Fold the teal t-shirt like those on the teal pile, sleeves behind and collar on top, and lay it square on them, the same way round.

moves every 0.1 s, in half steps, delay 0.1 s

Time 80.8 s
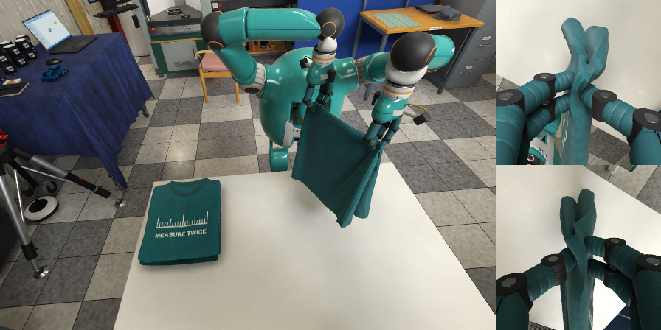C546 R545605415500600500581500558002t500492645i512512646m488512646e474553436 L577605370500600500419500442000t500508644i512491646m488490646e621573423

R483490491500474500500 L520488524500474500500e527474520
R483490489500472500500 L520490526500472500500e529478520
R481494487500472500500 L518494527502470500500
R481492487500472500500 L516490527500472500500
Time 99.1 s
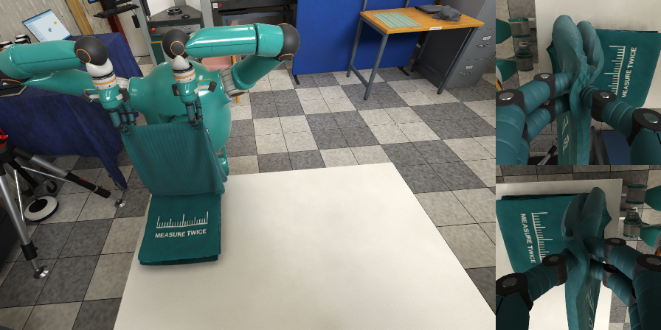C546 R397608405500600493493507599001t500493645i512512646m488511646e325564422 L452608409500600493506493400000t500508644i512491646m488490646e521563435

R497450538496500500500 L497450538496498500500
R497454538496500500500 L497456538496498500500
R497464538496500500500 L497466538496500500500
R497476538496500500500 L497476538496500500500
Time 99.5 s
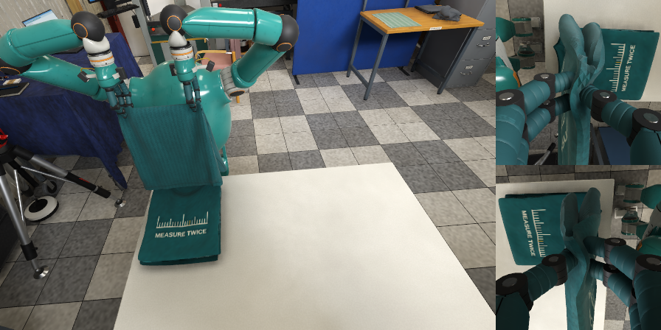C546 R396598414501599489493511599001t500493645i512512646m488511646e324559428 L451598417501599489507489401000t500508644i512491646m488490646e521558440

R497488536496500500500 L497488536496500498500
R497498534496500500500 L497496532496500500500
R498506528e496502500 L498504528
R498508522e497508494 L500510522
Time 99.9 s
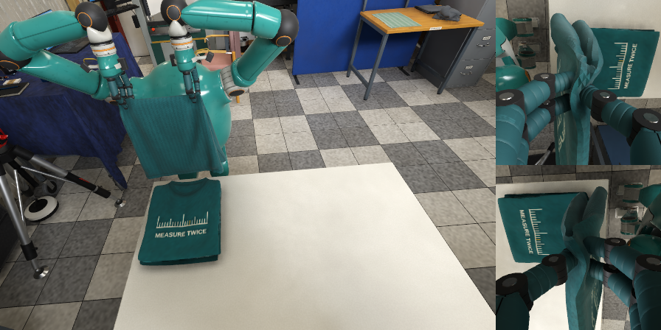C546 R396596422501599486493514599001t500493645i512512646m488511646e323557431 L451596426501599486507486401000t500508644i512491646m488490646e521556444

R499512514 L499512514500500500500e502506496
R499514510 L499512510e501508490
R499510506 L499510506e501504492
R500508504 L500510504
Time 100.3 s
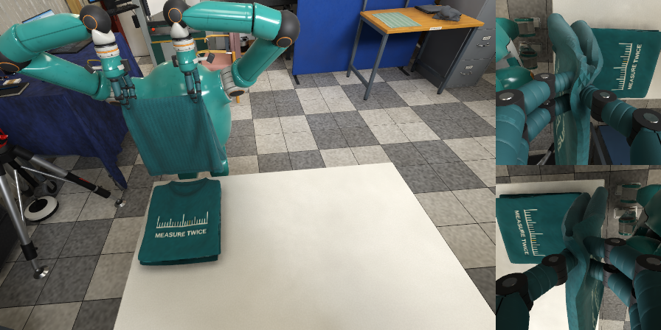C546 R396599424501599486493514599001t500493645i512512646m488511646e322558431 L451599428501599486507486401000t500508644i512491646m488490646e522557443

hold
R500502500
hold
hold
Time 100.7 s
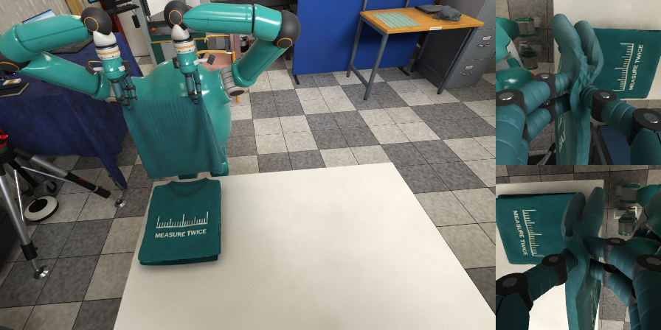C546 R396599424501599486493514599001t500493645i512512646m488511646e322558431 L451599428501599486507486401000t500508644i512491646m488490646e522557443

hold
L500500500
hold
hold
